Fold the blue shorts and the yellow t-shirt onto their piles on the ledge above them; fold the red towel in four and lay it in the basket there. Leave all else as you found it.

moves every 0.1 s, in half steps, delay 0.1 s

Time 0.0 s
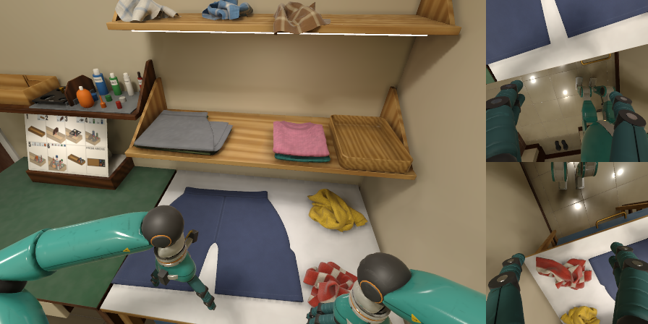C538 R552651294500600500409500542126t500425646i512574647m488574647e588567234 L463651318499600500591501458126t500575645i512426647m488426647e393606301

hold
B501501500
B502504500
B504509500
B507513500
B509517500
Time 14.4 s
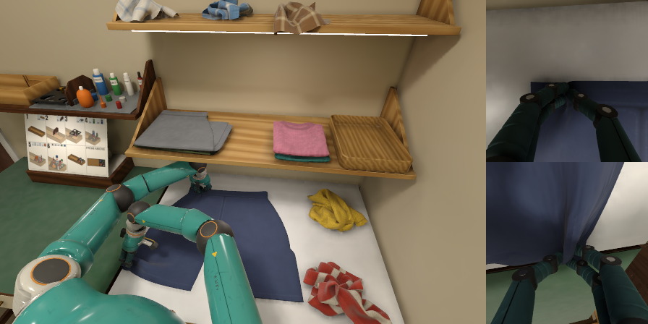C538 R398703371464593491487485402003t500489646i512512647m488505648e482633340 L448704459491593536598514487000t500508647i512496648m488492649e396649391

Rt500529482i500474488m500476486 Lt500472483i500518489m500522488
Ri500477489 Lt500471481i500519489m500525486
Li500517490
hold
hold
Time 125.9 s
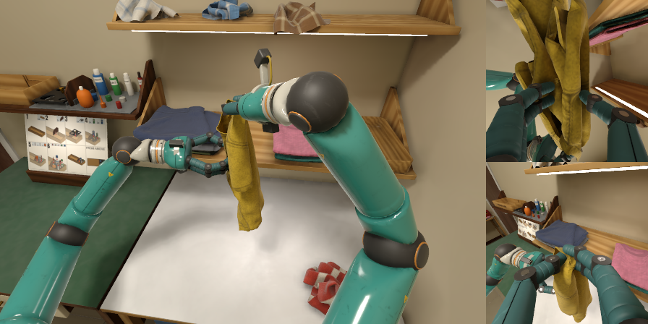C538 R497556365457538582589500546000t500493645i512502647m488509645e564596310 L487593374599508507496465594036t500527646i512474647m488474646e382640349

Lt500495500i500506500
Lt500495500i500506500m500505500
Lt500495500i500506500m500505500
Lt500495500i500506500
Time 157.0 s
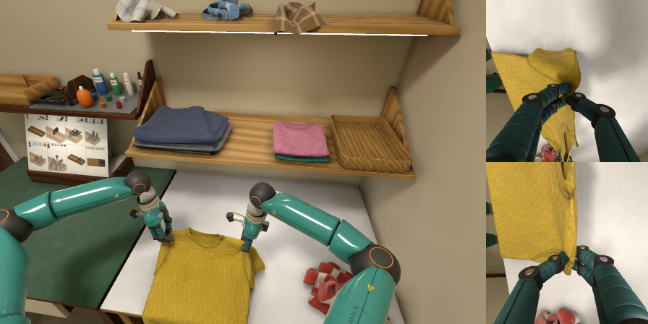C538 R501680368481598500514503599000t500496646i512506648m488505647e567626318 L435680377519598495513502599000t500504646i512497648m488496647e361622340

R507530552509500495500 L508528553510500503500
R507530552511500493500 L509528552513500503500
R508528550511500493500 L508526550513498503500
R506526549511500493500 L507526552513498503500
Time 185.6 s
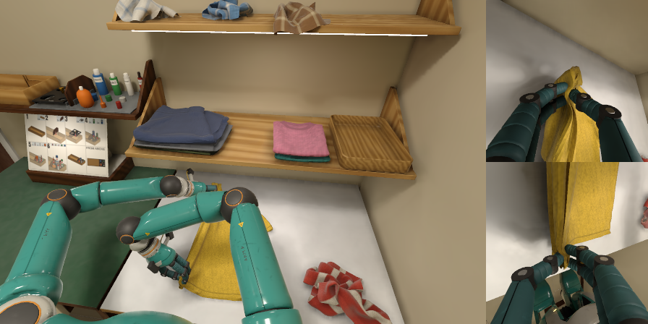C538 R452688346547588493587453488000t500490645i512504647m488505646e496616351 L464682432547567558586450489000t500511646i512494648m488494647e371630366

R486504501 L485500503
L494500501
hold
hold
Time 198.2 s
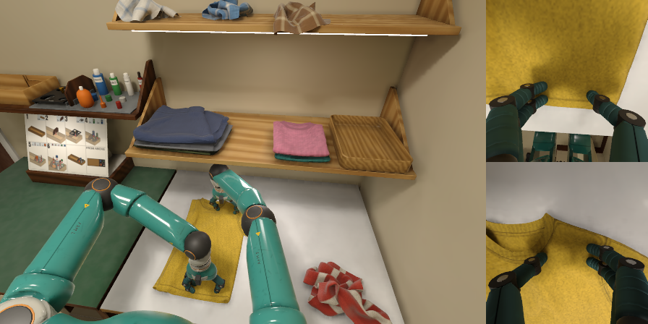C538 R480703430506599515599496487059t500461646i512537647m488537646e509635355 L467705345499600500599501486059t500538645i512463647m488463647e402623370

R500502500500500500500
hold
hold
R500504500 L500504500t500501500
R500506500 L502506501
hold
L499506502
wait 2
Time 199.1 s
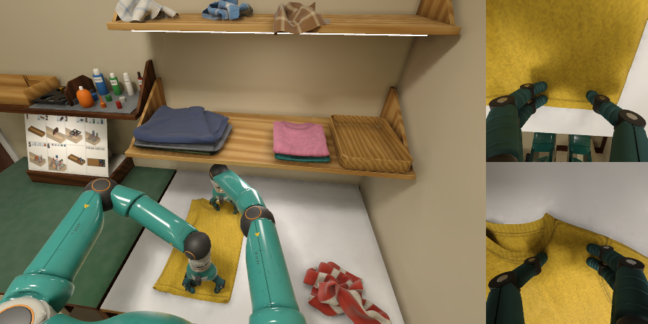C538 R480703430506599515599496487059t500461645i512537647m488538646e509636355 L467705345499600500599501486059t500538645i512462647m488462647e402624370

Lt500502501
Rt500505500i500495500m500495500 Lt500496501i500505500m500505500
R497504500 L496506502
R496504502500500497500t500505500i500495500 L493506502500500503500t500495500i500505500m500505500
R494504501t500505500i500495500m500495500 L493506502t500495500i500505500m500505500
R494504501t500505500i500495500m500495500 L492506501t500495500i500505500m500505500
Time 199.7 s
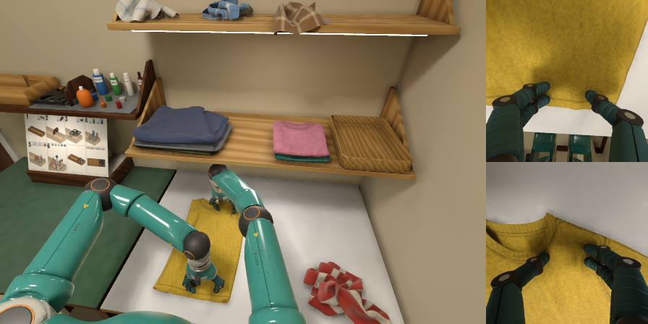C538 R479703430506599515599496487051t500465645i512532647m488534646e508636355 L467705345499600500599501486052t500536646i512467647m488467647e401624370

R496504502500500497500t500505500i500495500m500495500 L490506502t500495500i500505500m500505500
R494504501501500496500t500505500i500495500m500495500 L490506502t500495500i500505500m500505500
R494504501t500505500i500495500m500495500 L492506501t500495500i500505500m500505500
R496504502t500505500i500495500m500495500 L492506501t500494500i500505500m500505500
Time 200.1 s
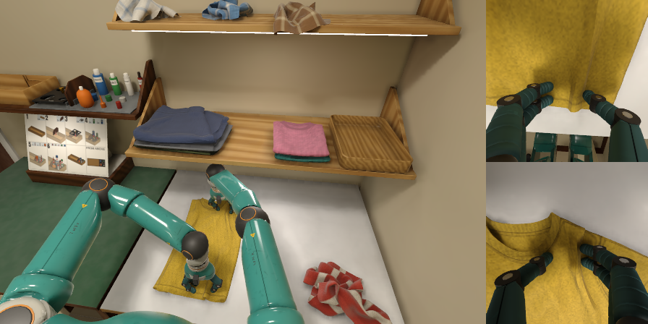C538 R478703430507598516599495487040t500471645i512527647m488528646e505636354 L466705345499600500599501486043t500532646i512472647m488472647e400623370

R496504502500500497500t500505500i500495500m500495500 L492506501i500505500m500505500
R494504501t500505500i500495500m500495500 L492506501499500504500t500494500i500505500m500505500
R494504501501500496500t500505500i500495500m500495500 L492506501t500494500i500505500m500505500
R496504499t500504500i500495500m500495500 L492506501t500494500i500505500m500505500
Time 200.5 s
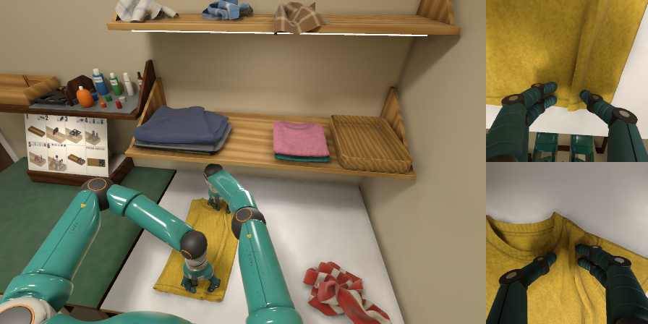C538 R477703431508598516599494487029t500476645i512521647m488523646e503637354 L464705345499600500599501486033t500528646i512478647m488478647e399623370

R496504499500500497500t500504500i500495500m500495500 L489508501500500503500t500494500i500505500m500505500
R496504502499500494500t500504500i500495500m500495500 Lt500495500i500505500m500505500
R494504501499500494500t500504500i500495500m500495500 L492506501t500495500i500505500m500505500
R494504501499500494500t500504501i500495500m500495500 L489506501501500506500t500495500i500505500m500505500
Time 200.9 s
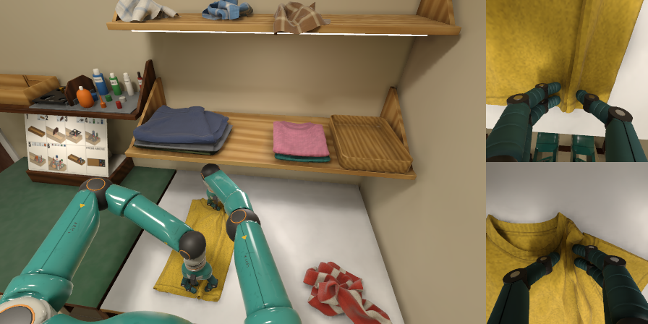C538 R475703431511598517599491487018t500481645i512515647m488518647e499637353 L463705345498600500599502486021t500522645i512483647m488483647e398623370

R496504502499500494500t500503501i500494500m500495500 Lt500495500i500505500m500505500
R494504501t500504501i500494500m500495500e455514486 L492506501t500495500i500505500m500505500
R496506499500500497500t500505500i500494500m500495500e479508494 L492506501499500504500t500496500i500505500m500505500
R496504499t500505500i500494500m500495500e500502497 L492506501t500496500i500505500m500505500
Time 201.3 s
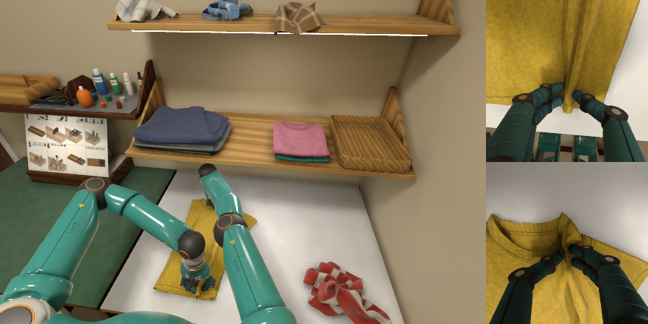C538 R474703431514598517598489487008t500486645i512509647m488513647e491639351 L462705345496600501599504487010t500516645i512489647m488489647e398623370

R497504500501500498500t500505500i500494499m500494499 L494506501501500506500t500496500i500506500m500505500
Rt500505500i500493499m500494499 L494506501i500506500m500506500
Rt500503500i500493499m500493500 Lt500501500i500507499m500506499
Rt500501499m500493499 Li500507499m500507499
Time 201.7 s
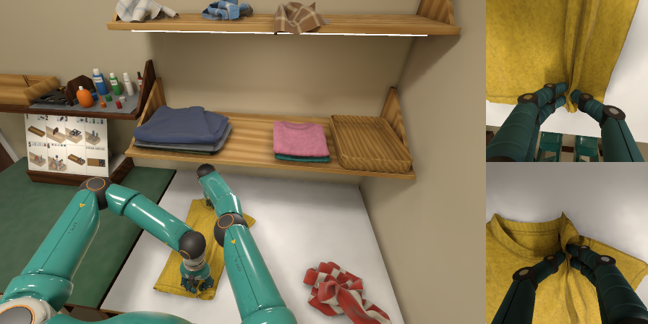C538 R474703431514597517598488487002t500489646i512507648m488510648e491639351 L461705346494600501599506487004t500514646i512493648m488493648e399623370

R500506500i500497498m500495499 Lt500492497i500507496m500507496
Rt500512495i500490495m500491496 Lt500481492i500514492m500514493
Rt500522490i500482491m500484492 Lt500472486i500520488m500520488
Rt500531482i500475486m500477487 Lt500472485i500522488m500521488
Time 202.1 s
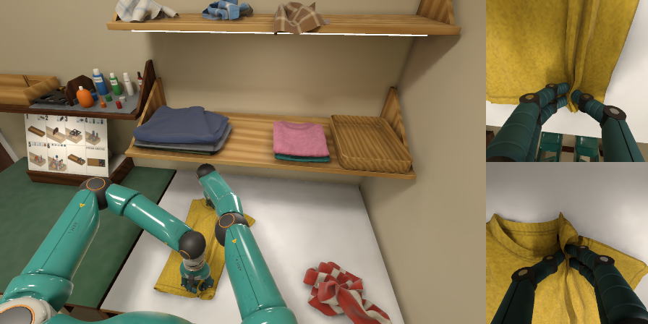C538 R474703431515597517598488487001t500489646i512506648m488508648e492639351 L461705346494600501599506487000t500513645i512496647m488496647e399623370

Rt500531482m500476487
Ri500474485m500477487
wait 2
R495496506506500502500 L494498501
R492486504512500507500 L493488499500500503500e503484497
R493478499515500510500 L494480501500500503500i500522487
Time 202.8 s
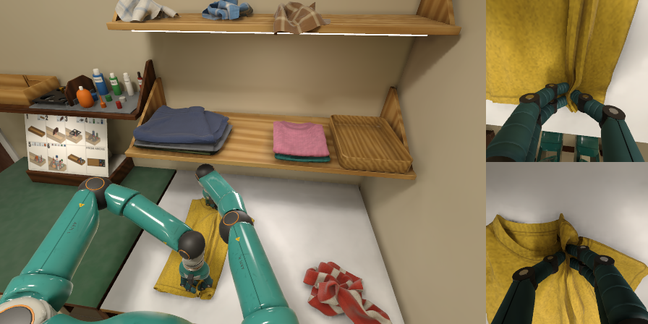C538 R473702432513597520599489487000t500489646i512506648m488507647e495638352 L460704346493600501599507487000t500513645i512496647m488496647e398622370

R491474498517500514500 L493476499500500503500
R486474499517500514500 L489476501499500504500
R484472500517500514500 L489476501501500506500
R482472500519500515500 L486476501501500508500
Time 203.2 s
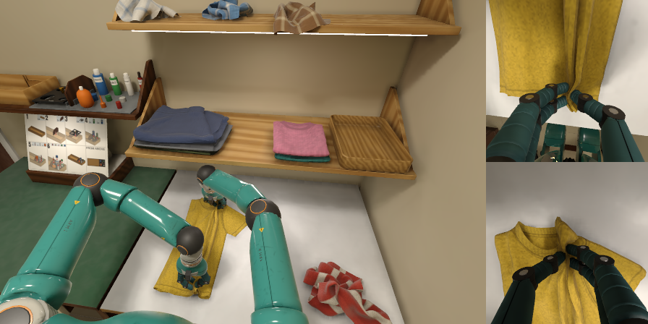C538 R470696431505594532599500486000t500489646i512506648m488507647e512630355 L458699346491600501599509487000t500513645i512496647m488496647e397618369

R479472501520502516500e535470498 L485478503500500510500
R475472503519502518500 L481478505501500511500
R472470503519502518500 L479478504502500510500
R472472503519502518500 L479480504502500510500
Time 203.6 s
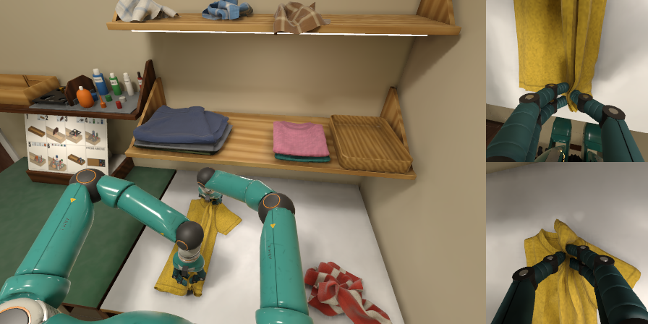C538 R465690432493589546598515486000t500489646i512506648m488507647e520623354 L454694347483599502598517487000t500513645i512495647m488496647e397614368

R470472502519502518500m500478488 L479480504501500511500
R472472503517502517500 L479480504501500511500
R472474503516504515500 L479480504501500511500
R472476503513504516500 L480482502501500511500
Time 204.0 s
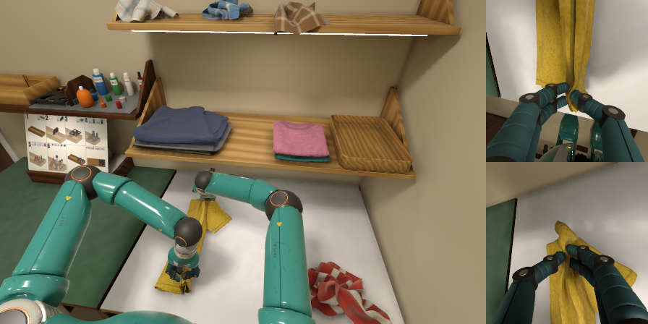C538 R458683432483580558595529487000t500489646i512506648m488507647e525620353 L449689347476597504596524487000t500513645i512495647m488496647e396611368

R472476503511504514500 L480484502500500510500
R473476504511504514500 L482484503501500508500
R473478504511504514500 L483484502501500508500
R477482502511504512500 L483486502501500508500
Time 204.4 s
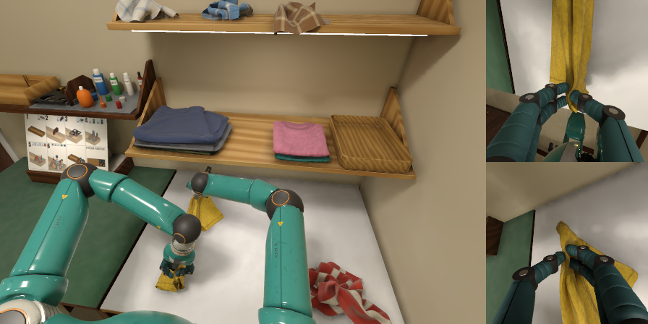C538 R452678433477572565590541487000t500489646i512506648m488507647e525620353 L445686348469595504594531487000t500512645i512495647m488496647e396608367

R477486502510504510500 L485490503501500508500
R480488502508502509500 L487490503502500507500
R483488502506502508500 L489492501501500506500
R490492502505502507500
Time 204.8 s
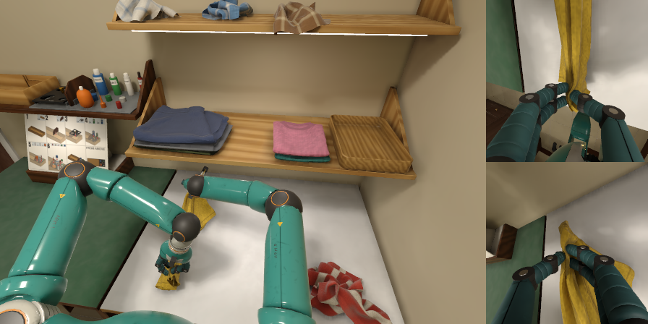C538 R447675434473566570587548488000t500489646i512506648m488507647e525620353 L442683349464593505592537488000t500512645i512495647m488496647e395606366

hold
R502500501 L500500500
hold
hold
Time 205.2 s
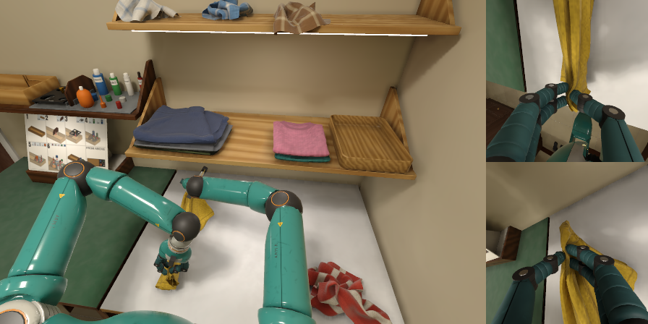C538 R446674434472564571586550488000t500489646i512506648m488507647e525621353 L441683349463593505592537487000t500512645i512495647m488496647e395606366

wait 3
R499494502503502503500 L498498499502500501500
R497488500508504506500 L497494500500500503500
R497484497511506509500 L494492501499500504500
R496484499512508507500e500498500 L494494501500500503500
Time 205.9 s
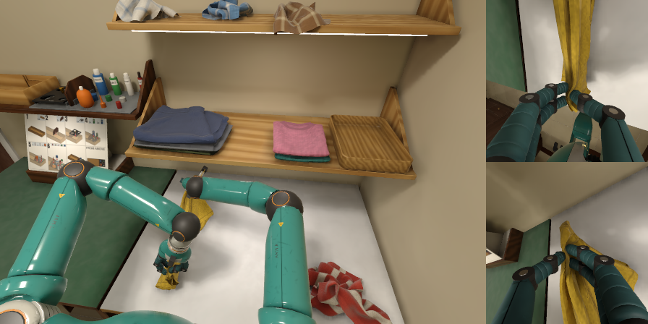C538 R446672434472562573584552489000t500489646i512506648m488507647e525621353 L441682349462592505592538488000t500512645i512495647m488496647e395605366

R494484498512506507500 L497494500500500503500
R496486499509504508500 L497494500500500503500
R500494500 L498498499
R499498502502502501500
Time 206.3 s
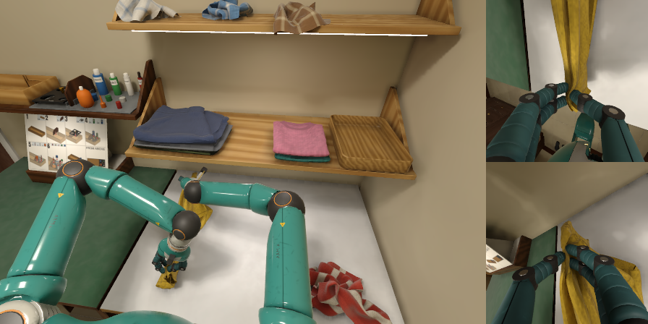C538 R445669433472554579581558489000t500489646i512506648m488507646e526621353 L440681349460592505591540488000t500512645i512495647m488496647e395605366

hold
hold
L500500500
hold
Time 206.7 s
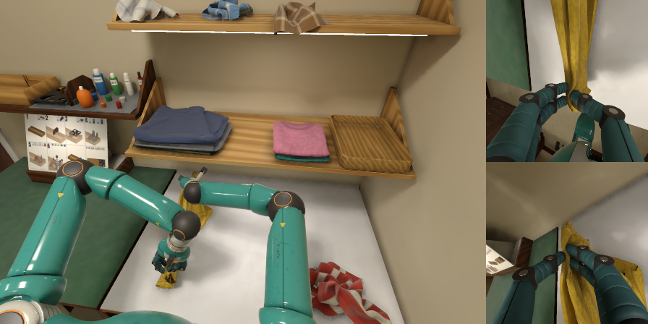C538 R445668433472553580580559489000t500489646i512506648m488507646e526621353 L439681349460591505591540488000t500512645i512495647m488496647e395604366

hold
hold
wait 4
R502508501497498500500 L501508498e510496498
R503516503494496501500 L504516498500500503500e514502501
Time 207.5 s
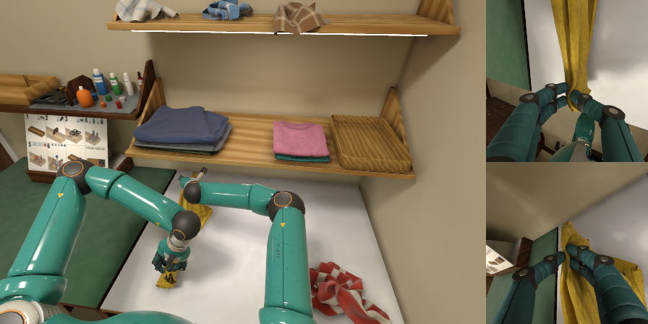C538 R445669433472554579580559489000t500489646i512506648m488507646e526621353 L440681349460591505591540488000t500512645i512495647m488496647e395605366

R507522504492494501500 L507520498
R507524504490492500500 L504520498500500503500
R509526502490494500500 L504520498500500503500
R512526502492494501500 L505520497500500503500
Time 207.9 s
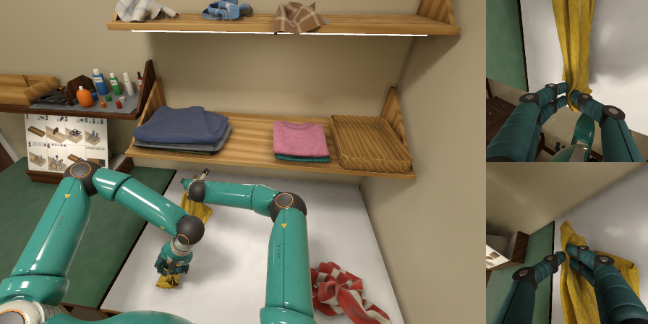C538 R446674434468559574581558489000t500489646i512506648m488507646e527622353 L440685349458591505590542488000t500512644i512495647m488496647e398606366

R514528501493494499500 L507518498502500504500
R517530501494496501500 L508516499502500507500
R518530500493496502500 L508518499499500507500
R521530499493496502500 L510518498501500506500
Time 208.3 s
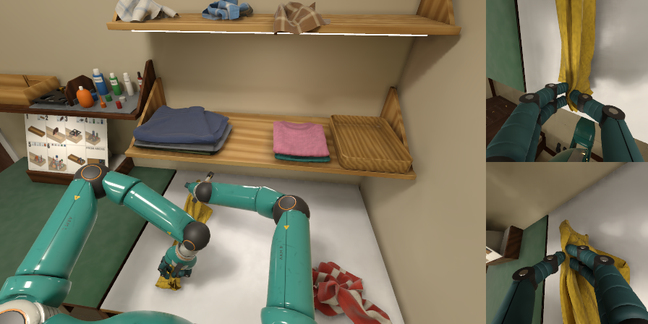C538 R450680434465563570581557489000t500489646i512506648m488507646e530625353 L442689348454589506588546489000t500512644i512495647m488496647e403609367

R523532498496496502500 L513518497502500507500
R525532497496496502500e518510497 L514520496501502508500
R527530499495496503500e519506495 L517520495501500508500
R528528497495498503500 L519518495502500507500
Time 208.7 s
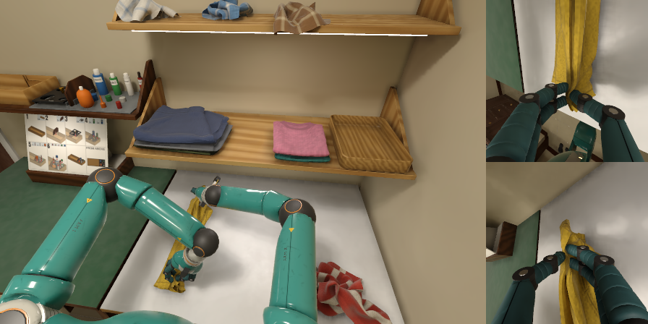C538 R455687433462565566581558489000t500489646i512506648m488507646e534627352 L445693348449586507585551488000t500512644i512495647m488496647e410612367

R529528496496498505500 L524518496502500507500
R529526496496496505500 L525516497502500507500
R531524497496496505500 L527516496501500508500
R529522496497496503500 L527514496
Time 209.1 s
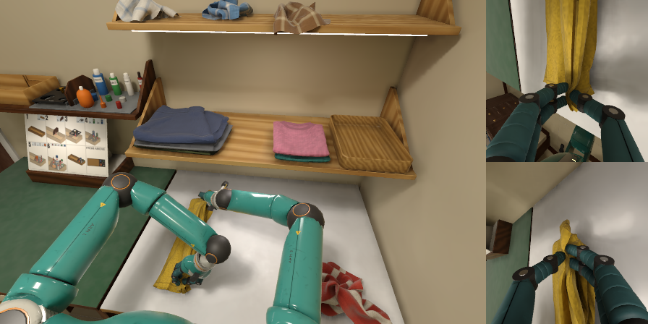C538 R461693432458566563579560489000t500489646i512506648m488507646e539630351 L450697347445583507582556489000t500512644i512495647m488496647e418616366

R529520496497498503500 L527514496501500506500
R528520497496498505500 L527514496502500507500
R528518497496496505500 L525514495502500507500
R528514497497496503500 L524512496501500506500
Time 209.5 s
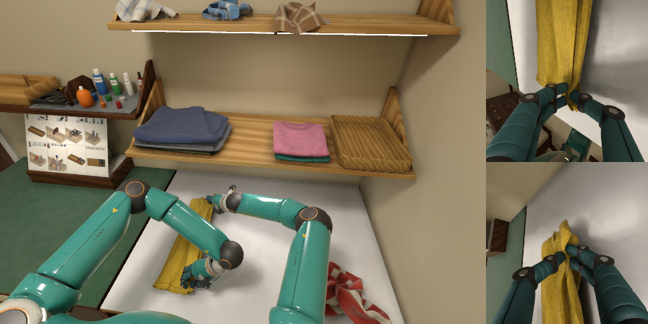C538 R468697432455566560577562489000t500489646i512506648m488507646e544632349 L456700346440580508579560490000t500512644i512495647m488496647e427620364

R525512497497498503500 L523512498e533500485
R524512496497498503500 L521510496502502504500e535494482
R521510496 L521508496502502504500e532494483
R520508498499498502500 L517508498500500503500e527500486
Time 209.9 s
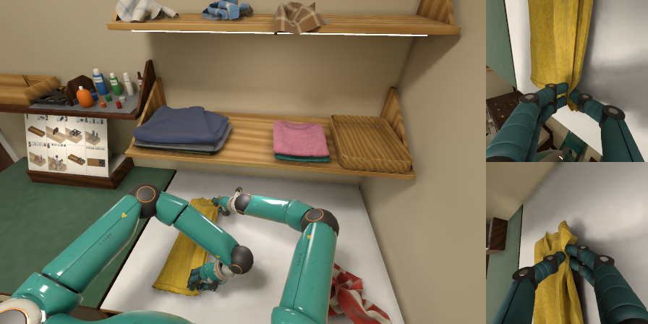C538 R473700431452566558576564490000t500489646i512506648m488507646e548632348 L460703345437577509577563489000t500512644i512495647m488496647e435621361

R510504500e501490498 L508504499e516500493
L503502500e505498497
L500500500500500500500
R500500500
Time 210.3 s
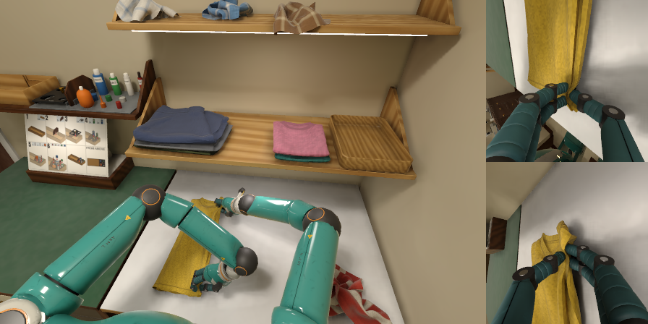C538 R475701431451566557576564490000t500489646i512506648m488507646e549630347 L462703345436577508576564490000t500512644i512495647m488496647e438621359

hold
hold
R506500499 L504500498
R510500498 L507500498
R508502499 L506500499
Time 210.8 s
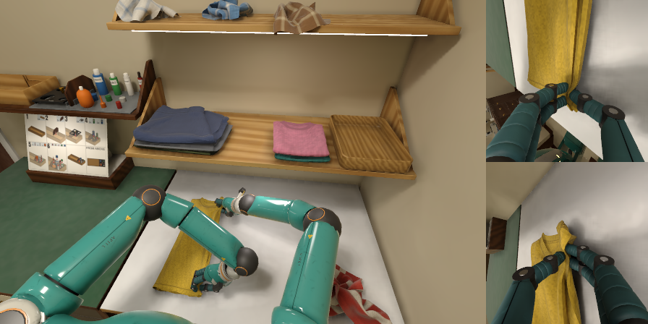C538 R476701431452566557576564490000t500489646i512506648m488507646e549630347 L463703345436577508576564490000t500512644i512495647m488496647e439621359

R503500500
hold
hold
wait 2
Rt500528484i500477487m500481490 Lt500477488i500519489m500518490
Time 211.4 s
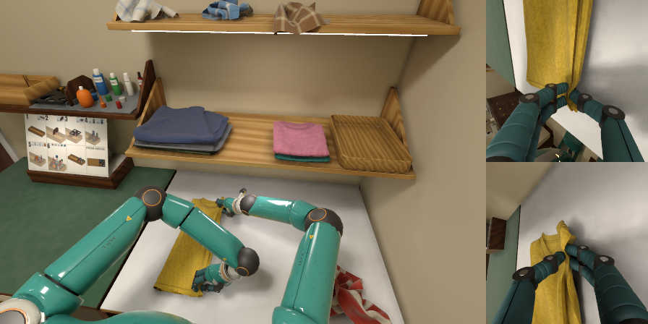C538 R476701430452566557576564490000t500489646i512506648m488507646e550630347 L463703345436577508576564490000t500512644i512495647m488496647e439621359

Rt500512493i500494495m500496496 Lt500491495i500504495m500503496
Rt500490498i500515498m500514499 Lt500510500i500484499m500484499
Rt500481499i500523499m500522500 Lt500518501i500479500m500476500
Rt500478501i500524500m500523501 Lt500521502i500476500m500476500
Rt500487501i500514500m500515501 Lt500514502i500486501m500486501
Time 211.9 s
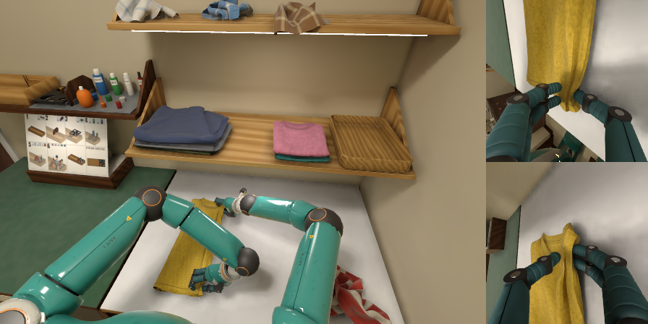C538 R476700430451566557576564490026t500477645i512521646m488519646e550630347 L463703345436577508576564490024t500520644i512480646m488479646e439621359

R503506500497500500500t500496500i500505500m500512501 Lt500513502i500494500m500495500
Rm500512501 Lt500514502
Rm500513501 L503504500t500515503m500501500
R504508498m500513502 L503502500t500516503
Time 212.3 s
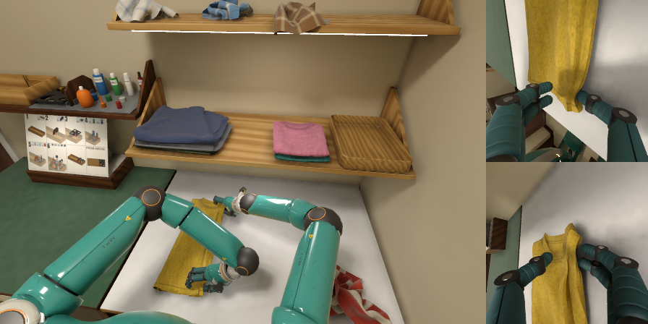C538 R476700431451566557576565490040t500470645i512530646m488524645e549629347 L463703345436576508576564490036t500523643i512471646m488470646e439620359

R504506498m500514502 Lt500517503
R506506499 L503502500t500518503
R506504499m500514502 L503502500t500518503
R506504499m500514502 L503502500t500518503
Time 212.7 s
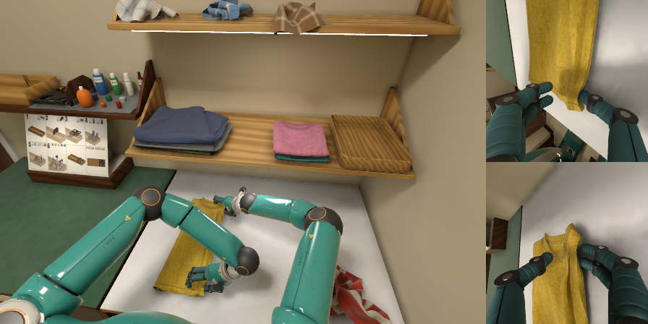C538 R476699431451566557576565490042t500470645i512530646m488527645e549629347 L463702345436576508576564490038t500526644i512471646m488471646e439620359

R504504498m500513502 L503500500t500518503
R506504499m500512502 L504500501t500518502
R506502499 L506500499t500517502
R506502499 L504500498
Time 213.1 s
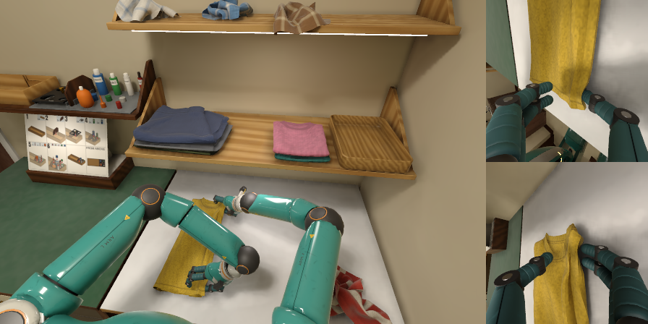C538 R476698430451566557576565490044t500470645i512530646m488531647e550629347 L463701345436577508576564490043t500531645i512471646m488471646e439619359

R506500499m500508501 L503500500
R506500499 L503500500
R506498499500500497500m500505500 L506498499500500497500t500512501
R507496498m500503500 L510496498499500494500t500510500
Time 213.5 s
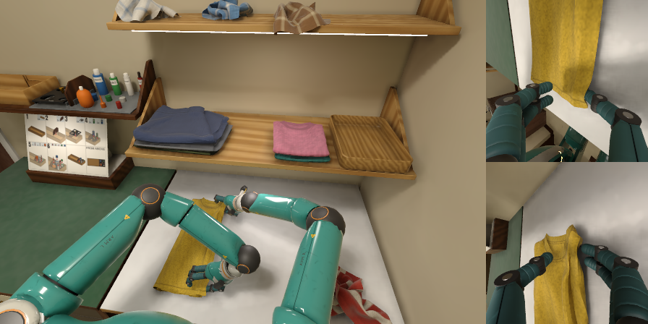C538 R477698430451566557576564490046t500470645i512530646m488535648e550628347 L464700345436577508576564490047t500535646i512471646m488471646e439619359

R511492496499500494500m500501500 L515494497499500492500t500507500
R515490494499500494500m500495499 L518492497499500492500t500503500
R519488492499500494500m500493499 L521488496499500492500t500499500
R523488491499500494500m500493499 L519486495499500492500t500491499
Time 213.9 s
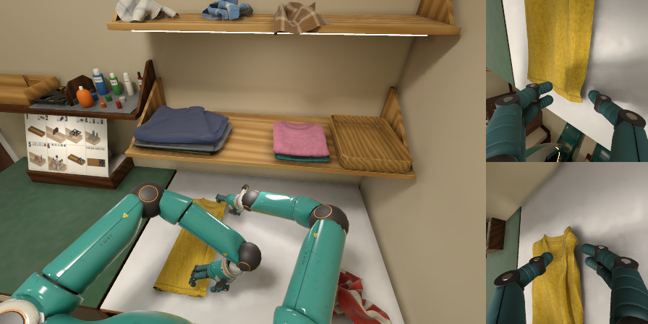C538 R480696429454569557578561489046t500470645i512530646m488535647e552626346 L467698345441580508580559489054t500542646i512471646m488471646e438617359

R519486490498502493500 L515486497498498490500t500490499
R517486488495504491500 L510484500500496487500t500491499
R516484487495506488500 L506482502501494486500
R515482481495508488500 L504480501500492484500
